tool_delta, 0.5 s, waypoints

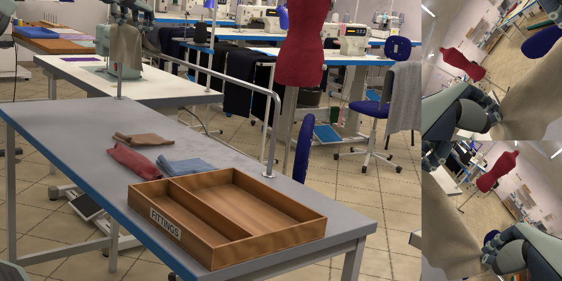R -213 217 1908, 13 99 11, 78 -17 60, 0, tips 13 32 103, 18 43 105, 4 44 105, -11 43 102. L -316 218 2062, 15 98 11, -81 18 -56, 0, tips 13 -35 103, 17 -46 105, 3 -47 105, -10 -42 101. Base. Camera 1354, 3 30 95, 100 -9 0

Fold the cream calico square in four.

R499472475481499500500t501508497i499493498m500499499r500500500 L499532474517500500500t501495498i500503499m500502499r500500500 B500500500
